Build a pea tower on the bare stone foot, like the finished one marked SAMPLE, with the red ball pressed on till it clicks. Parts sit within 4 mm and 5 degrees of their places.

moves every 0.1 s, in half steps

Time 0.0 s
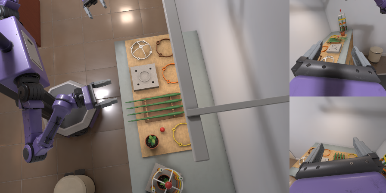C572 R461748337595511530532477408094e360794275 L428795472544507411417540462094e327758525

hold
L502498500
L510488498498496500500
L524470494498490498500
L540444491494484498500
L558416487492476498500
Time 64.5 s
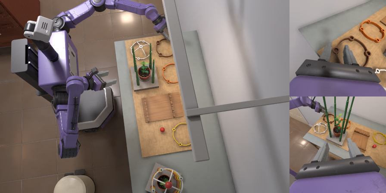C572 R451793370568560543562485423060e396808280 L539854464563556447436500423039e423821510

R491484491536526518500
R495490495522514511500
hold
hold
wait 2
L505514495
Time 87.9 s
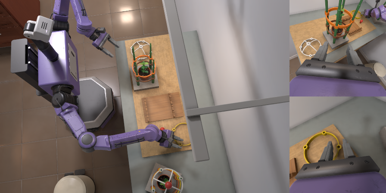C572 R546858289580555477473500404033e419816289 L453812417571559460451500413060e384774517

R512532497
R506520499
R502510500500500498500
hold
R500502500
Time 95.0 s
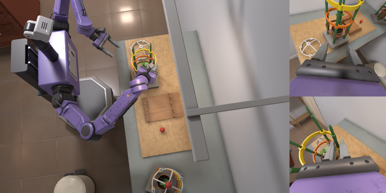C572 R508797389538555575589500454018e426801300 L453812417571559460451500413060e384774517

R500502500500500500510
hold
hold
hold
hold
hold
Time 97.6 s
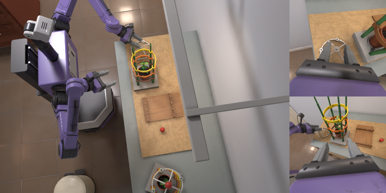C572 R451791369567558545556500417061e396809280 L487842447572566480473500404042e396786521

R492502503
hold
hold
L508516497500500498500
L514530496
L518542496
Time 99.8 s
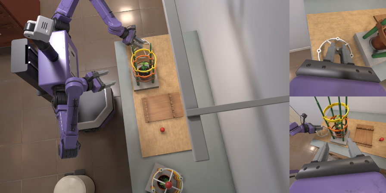C572 R451791370567559545555500417061e396809280 L490844446573565480473500404022e399786520

L498460500
L500478500
hold
hold
hold
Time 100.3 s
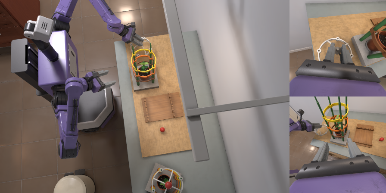C572 R450791370567559545555500417061e396809280 L490839446573565480473500404022e397785520

hold
L498458498500504498500
L498414496500510498500
L497370494500516498500
L495348491500518500500
L493338489500518500500
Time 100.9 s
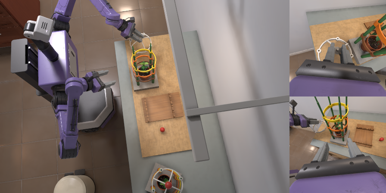C572 R450791370567559545555500417061e396809280 L490824445572565475467500405022e393782520

L492332485500518500500
L490332483500516500500
L489332477500516500500
L491332473500516498500
L492334465500516498500
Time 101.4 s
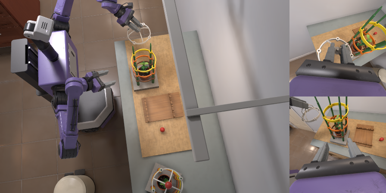C572 R450791370567559545555500417061e396809280 L488791442569565468457500410022e392776516

L492338455500514498500
L495344442500514500500
L497354424500514500500
L503370407500514500500
L512398386500514498500
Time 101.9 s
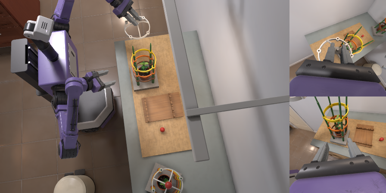C572 R450791370567559545555500417061e396809280 L488761430565565461449500414022e396767498

L520428369500512498500
L526466356500512498500
L532498353500510500500
L532526369500508500500
L529540394
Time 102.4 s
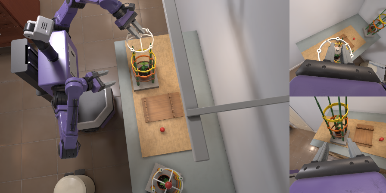C572 R450791369567559545555500417061e396809280 L492754404561566456442500419022e405766471

L520540431498504498500
L511532460
hold
hold
hold
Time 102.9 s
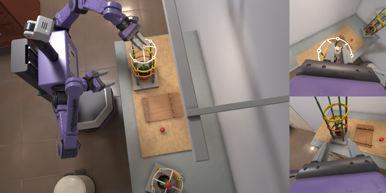C572 R450791370567559545555500417061e396809280 L495759395561565455440500420022e408769466

hold
hold
hold
L500504502
L502510502
L502516502502500502500
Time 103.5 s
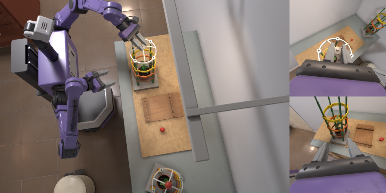C572 R450791369567559545555500417061e396809280 L495760395561565455440500420022e408769467

L502520502
L500522502
L500524502500500500500
L498526502
L498524502
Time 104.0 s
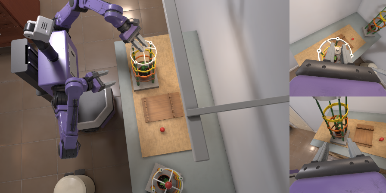C572 R450791369567559545555500417061e396809280 L495764395561566455440500420022e408769470

L500520500
L500516500
hold
hold
hold
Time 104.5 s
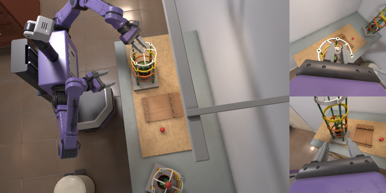C572 R450791369567559545555500417061e396809280 L495767395561565455440500420022e409769472

hold
hold
L500502500500500500512
hold
hold
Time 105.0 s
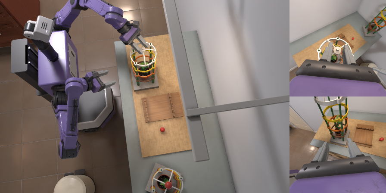C572 R450791369567559545555500417061e396809280 L495768395561565455440500420034e409769473

hold
hold
L500498500
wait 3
R525522475500506500490 L487476508e485490494
R550546447500510500500 L472456516e475482497
R576572418500516500500 L447450527500498498500
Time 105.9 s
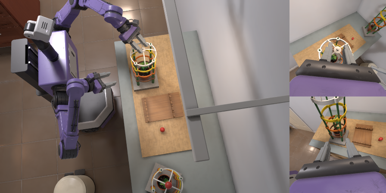C572 R453793367568559543554500416051e395811279 L494765396561565455440500420034e407768472

R589584402500520502500 L424464534500496498500
R594590396500524502500 L401500545498494496500
R598590395498526502500 L386534555498494496526
R600590397498528502500 L381568561495492495500
R602592397496530502500 L381588563498492496500
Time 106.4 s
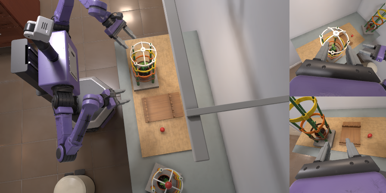C572 R471810348573560533541501409051e388826276 L476765404564563456443500418060e395764490

R604594396496532502500 L387602562498492496500e433526627
R604598396496534502500 L391608562498492498500e450542619
R605602400499534504500 L399606561498490498500e463552607
R603606407499532504500 L408596556498490498500e465550591
R600610411499532504500 L427576545500492498500e474544568
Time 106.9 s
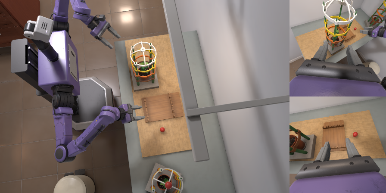C572 R492829328577562517521501402051e386829276 L455784416569560459449500414060e384771513

R596612413499530504500 L448556533500494498500e488538548
R591610420498528502500 L470532518
R582604429498524502500 L487518510
R566584445498518502500
R546560462498514502500
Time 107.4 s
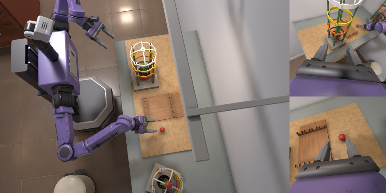C572 R509849313577564503504500400051e391826277 L448791420570559461451500413060e382776520

R526534479
hold
hold
hold
hold
R518516502
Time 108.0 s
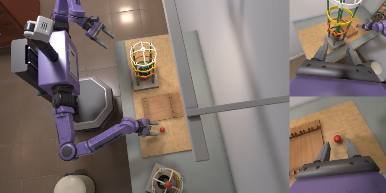C572 R512854311576565500500500400051e393825277 L448792420570559461451500413060e383776520

R536530502502500498500
R549540502
R551540502
R538530501
R526520501
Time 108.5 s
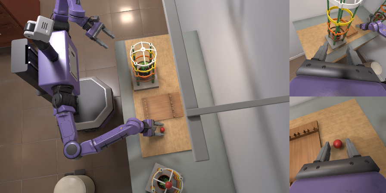C572 R519860311577564500500500400051e400822279 L449792420570559461451500413060e383776520

R512510501
hold
hold
hold
R500500498500500500460
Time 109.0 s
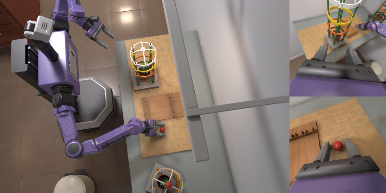C572 R521861311577564501500500400051e401821280 L448792420570559461451500413060e383776520

R500500500500500500460
R500500500500500500467
R500500500
R500494500
R500470500
R500442500
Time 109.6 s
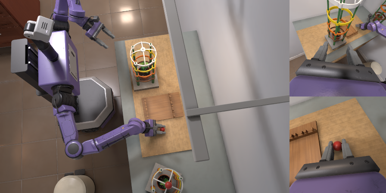C572 R521861311577564501500500400028e401821280 L448792420570559461451500413060e383776520

R500432500
R500438500
R500460500
R500478500
hold
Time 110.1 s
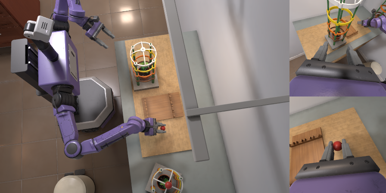C572 R521850311577564501500500400028e401820280 L448792420570559461451500413060e383776520

hold
hold
R495464523500498500500
R490428546500496500500
R483388571500494500500e519474510
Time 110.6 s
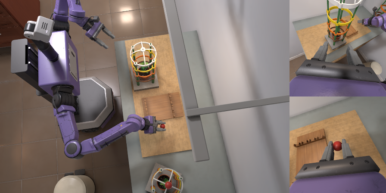C572 R521845314577564501501501400028e401819280 L449792420570559461451501413060e383776520

R478370583498492500500e526470513
R477360590498490500500e528460517
R477358590500490500500
R477358592500490500500
R475358592500490500500
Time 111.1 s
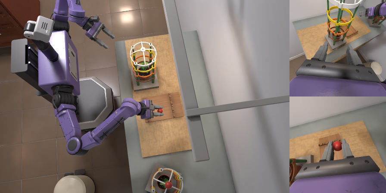C572 R516818331577564506507500400028e407811283 L448792420570559461451500413060e383776520

R473358594500490500500
R472360596500490500500
R472360596500490500500
R472362598500490500500
R470364602500488500500
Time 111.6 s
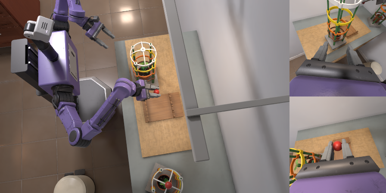C572 R512793348576564510513500401028e414796292 L448792420570559461451501413060e383776520

R469366605500488500500
R467370609500486498500
R465374611500486498500
R464382617500484500500
R461392624500484500500
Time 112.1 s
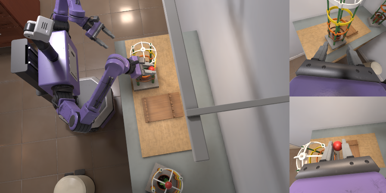C572 R505768369575564517522500402028e418780308 L448792420570559461451501413060e383776520

R458414630500480500500
R456440632500478500500
R459476620500480500500
R466504599500482500500
R478522567500488500500
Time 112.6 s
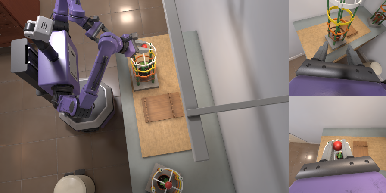C572 R497757393572565526534499406028e419771323 L448792421570559461451500413060e383776520

R487526540
R494518519502496500500
R497510506
R498504500500498500500
hold
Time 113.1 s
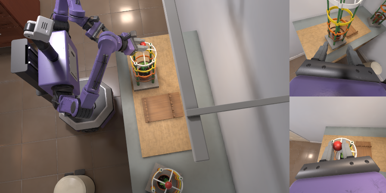C572 R496760398571564529538500407028e421772323 L448792420570559461451500413060e383776520

R500500500
hold
R500500500
R500502498
R500502496502500500500
R499506494
R500508496
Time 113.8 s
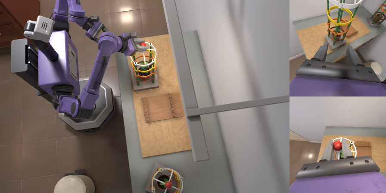C572 R496761398571564529538500408028e421773322 L448792420570559461451500413060e383776520

R500512496
R498514498
R498512500
R500510500
R500506500
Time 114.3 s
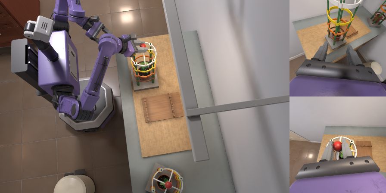C572 R495763397571564529538500408028e421774320 L448792420570559461451500413060e383776520

hold
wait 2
R502506500
R504512501498500502500
R506518501499500504500
R510526503497500506500
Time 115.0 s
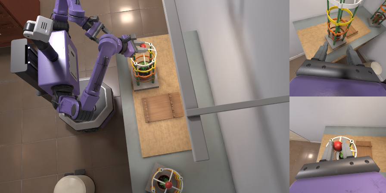C572 R495764397571564529538500408028e421774320 L448791420570559461451501413060e383776520

R512532502497500508500
R514536502
R514536502
R514534502
R512526502
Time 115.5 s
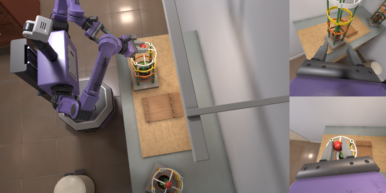C572 R495764397571564529538500408028e421774320 L447791420571559461451501413060e383776520

R508518503499500504500
R506508501498500502500
R502500500500500500500
R502494500
R500492500
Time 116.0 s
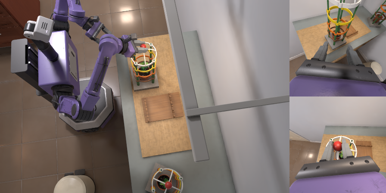C572 R496764397571564529538500408028e421774320 L448792420570559461451500413060e383776520

hold
hold
hold
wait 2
R500502500
R498506500
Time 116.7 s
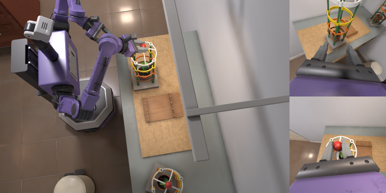C572 R496763397571564529538500408028e421773321 L448792420570559461451500413060e383776520

hold
R500508500
hold
R500502500500500500522
R500502500
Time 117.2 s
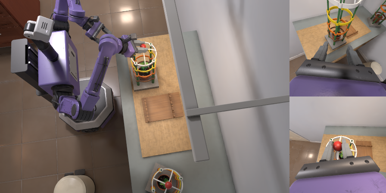C572 R495764397571564529538500408036e421774320 L448791420570559461451500413060e383776520

hold
hold
R496496499
R476480489
R453464478
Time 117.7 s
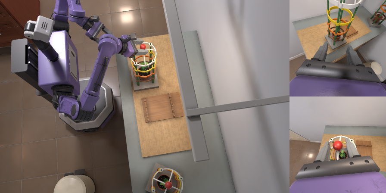C572 R494763397571564529538500408050e421774320 L449792420570559461451500413060e383776520

R425458463
R403462452
R388478439
R378494430500500500530
R378506428
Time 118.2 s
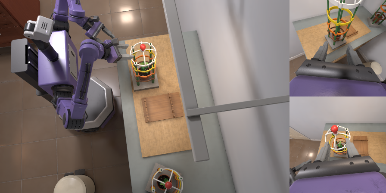C572 R477757388571564530538500408050e412773310 L448792420570559461451500413060e383776520

R387510431e459534429
R408510445e477534448
R435506460
R463506478
hold
